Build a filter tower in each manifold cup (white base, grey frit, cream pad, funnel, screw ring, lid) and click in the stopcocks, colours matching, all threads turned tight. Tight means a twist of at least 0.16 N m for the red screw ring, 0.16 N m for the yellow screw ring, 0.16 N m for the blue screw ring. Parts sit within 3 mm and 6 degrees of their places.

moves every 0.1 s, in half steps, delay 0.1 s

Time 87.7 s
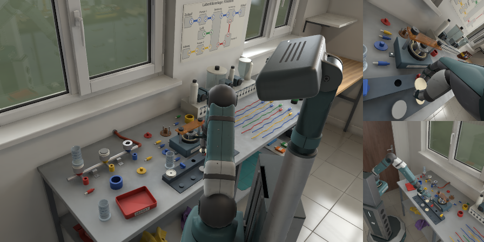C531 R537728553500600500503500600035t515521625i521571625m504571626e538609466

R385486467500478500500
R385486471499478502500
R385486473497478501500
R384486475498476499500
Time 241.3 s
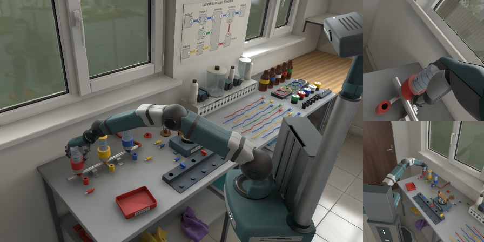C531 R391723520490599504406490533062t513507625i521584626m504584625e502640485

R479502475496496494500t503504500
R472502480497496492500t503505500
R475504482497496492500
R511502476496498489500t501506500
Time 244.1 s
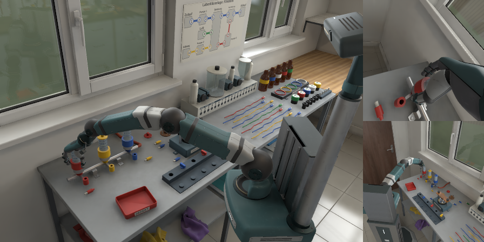C531 R393723512503600499405503530061t516511624i521585625m505590626e500642482

R509502542499506497500m498494499
R515498540499506497500m498493499
R519500540499506497500m499492499
R527500537500506500500i500495500
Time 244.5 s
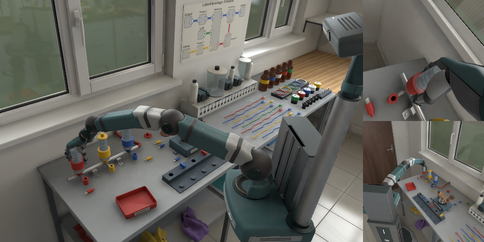C531 R394723519506600498406506533064t515509624i521589625m504587625e500646485

R528500530502506505500m500495500
R496500522506502516500i500492501m500501501
R461500513511500525500i500491501m500503501
R464500492509496524500i500496500
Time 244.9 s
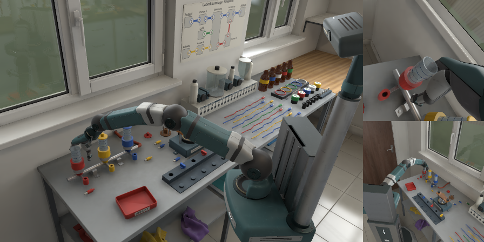C531 R395723525498600501407498536060t515509624i521584626m504582625e502642488

R487498472506496516500i500501500
R497498463500496504500
R491502467498496495500t503502500i500502500
R482504472499494493500
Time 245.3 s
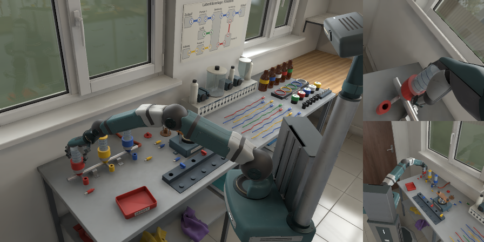C531 R391723520490599503406490533062t513507624i521584626m504584626e502640485

R479502475498496495500t503503501
R472502478496496494500t503505501
R475504482497496492500
R510502478497498488500t501506500
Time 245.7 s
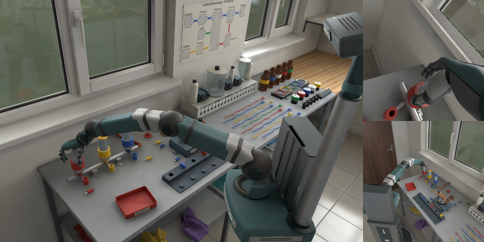C531 R387723515495600502405495530064t516506625i521584626m504584626e499646484

R548500472496498485500t500506500
R548496478496500489500t499501500
Rt499498500
Rt499498500m500495499
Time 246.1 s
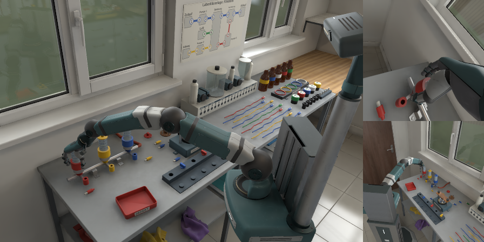C531 R393723510503600499404503529061t516511625i521584626m504590626e500641482

Rm500494499
R502500505m500494499
R498500519499502497500m500493499
R496500533499504497500m500492499
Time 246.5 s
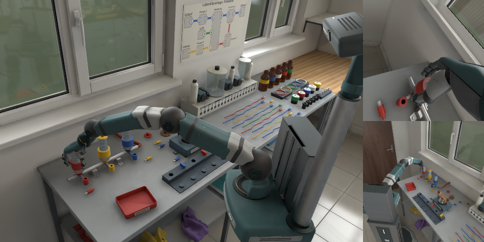C531 R393723510503600499404503529062t516509625i521584626m505588625e500641482

R503500541499506497500
R511500543499506497500m498492500
R516498542499506497500
R520500542499508497500m498490499
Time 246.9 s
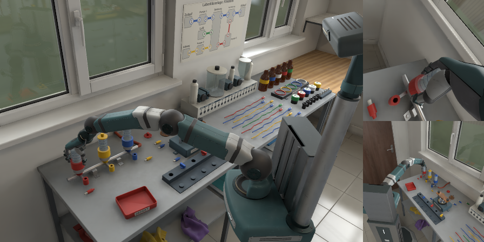C531 R393723517505600498405505532063t516509625i521587625m504588626e500645485

R529500538m499490499
R529500529502506505500i499495500
R497500521506502516500i499493500m501501500
R461500513510500527500i500492500m501505501
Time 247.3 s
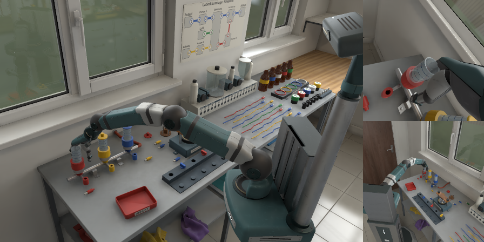C531 R397723524503600499407503536059t516509625i521589625m503578625e502642487

R464500492509496524500i500496500m501506501
R488498474507496514500i500501500
R498498466503496503500i500502500m500502500
R489502466497496497500
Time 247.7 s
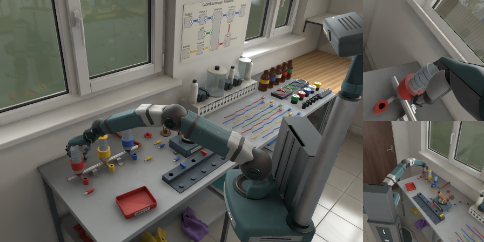C531 R392722522489599504407489534061t514507625i521583625m504584626e502641486

R481504469496496494500t502502500
R479502475498496495500
R473502481499496493500t503504500
R475504482497496492500t502505499
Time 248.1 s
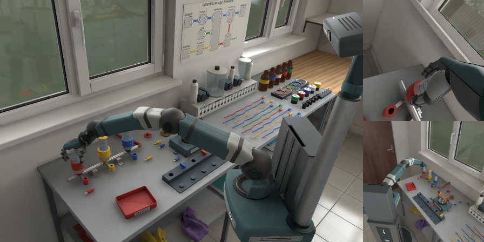C531 R388723516493600502405493531064t515506624i521584625m504585626e500643484

R511502476497498488500t501506499
R548500473496498485500t500506500
R542494495497502488500t499501500
R514496522497504492500t499498501
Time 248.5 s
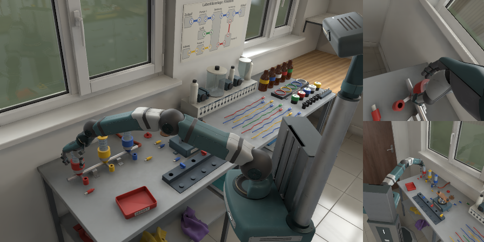C531 R392723511502600500404502529060t517511624i521584625m504587626e499643482

R502502538498506495500
R510500540499506497500m499494499
R515498538499506497500t499500500m499494499
R517500539499506497500m499493499
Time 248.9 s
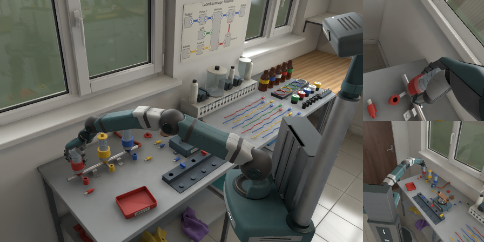C531 R393723518505600498406505532065t516509625i521587625m504589626e500645485

R527502537500506500500i500496500m500493499
R530502531500506504500i500494501m500495500
R496500522506504516500i500492501m500501501
R461498513510500527500i500491501
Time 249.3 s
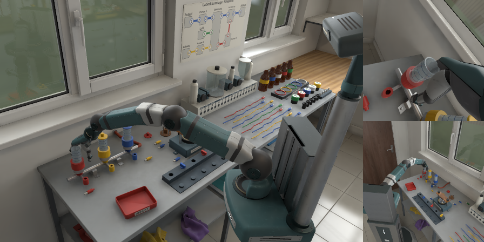C531 R397723524503600499407503537061t515509625i521589625m504581625e502642487

R464500492509496524500i500496500m500503500
R488498473507496514500i500501500
R497498463503494503500
R490502465500494496500t503501500i500502500
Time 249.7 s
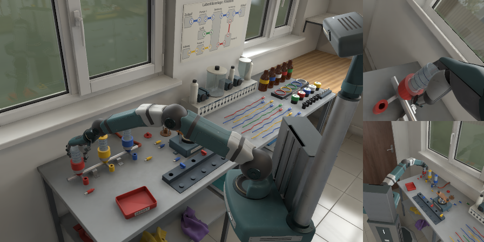C531 R392722522489599504407489534061t513508624i521583626m504585625e502641486

R482504472497496492500t503502500
R478502477496498494500t503503500
R472502480498496495500t503504500
R475504482497496492500t502505500
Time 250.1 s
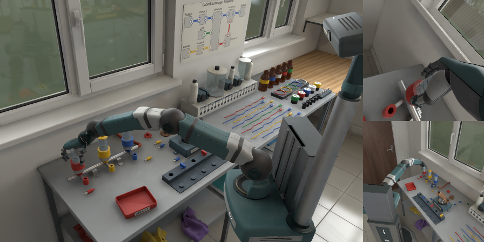C531 R388723516494600502405494531064t515506624i521584626m504585625e500644484

R511502476497498488500t501506500
R549500474496500485500
R543494493497502488500t499501500
R512498521497504492500t498499500
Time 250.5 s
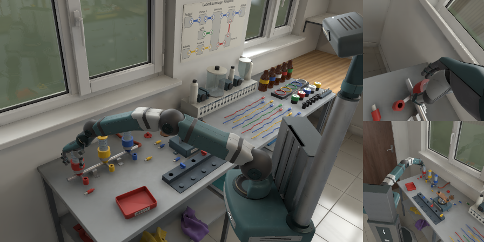C531 R392723511502600499404502529060t517511624i521584626m504588625e499644482

R497506540500506500500t498498500
R500508544503504508500m499494499
R503502528510494507500
R499502511515482500500m500496500
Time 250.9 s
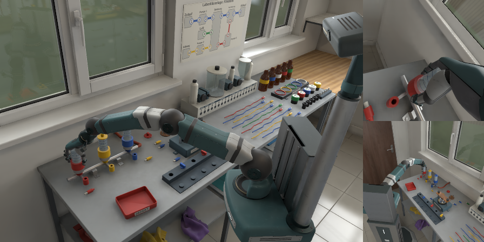C531 R392724518501600500405501532061t515509624i521584626m504585625e500645485

R500502500520474496500m500499500
R501500498520474496500m500501500
R502498496519474498500
R500500496519474498500
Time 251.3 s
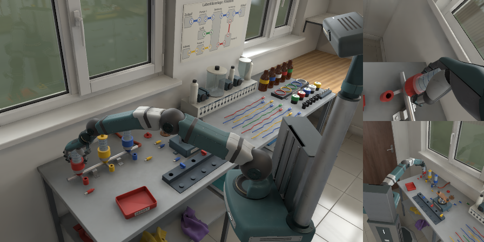C531 R392724519502599514401500514061t515509624i521585626m504584625e500644485

R500502496521474498500
R502502496520476500500
R502500496513484500500
hold
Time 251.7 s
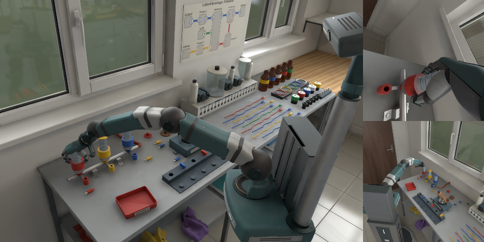C531 R392724519498596528400499497061t515509624i521585626m504585625e500642483

hold
hold
Rt500506500i500495499m500494500
Rt500502500i500500499m500500501
Rt501508500i500497500m500498500
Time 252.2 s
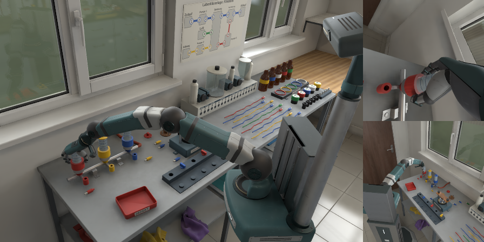C531 R392724519498596528400500495059t515510624i521584626m504583625e500642483

R502500501t501515499i499492500m500496500
R500500500498502499500t501520497i499487499m500494499
R499500502491510500500m500494499
R498500504484520501500t501521496i500484498m501490498
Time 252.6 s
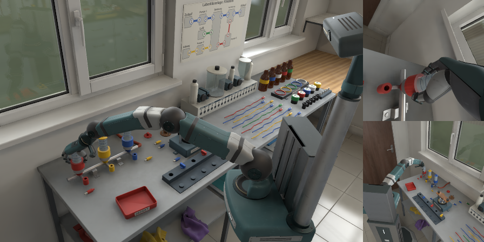C531 R392724518499596527400500496053t515514624i521582625m504582625e500642483

R497498505479526502500
R499498506479528502500
R500500504479528503500m500491499
R500500504480528504500
